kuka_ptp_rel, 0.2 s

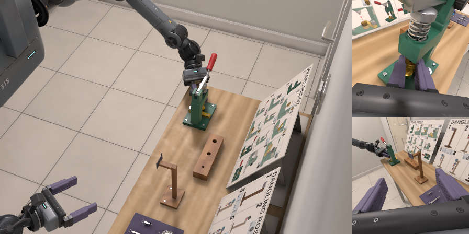R joints -44 73 21 127 -16 26 -125, 410 -244 1057, 49 85 -21, 86 -50 0, 94. L joints 38 67 -76 73 -2 45 -127, 533 381 860, 52 -77 -36, -83 -56 0, 21. Torso joints 447. Base. Camera 886 -755 2114, -25 61 -75, 93 37 0

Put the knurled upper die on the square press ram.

L: PTP_REL {A1 0.29, A2 0.26, A3 0.04, A4 0.23, A5 -0.27, A6 -0.01, A7 0.10}
L: GRIP(0.0)
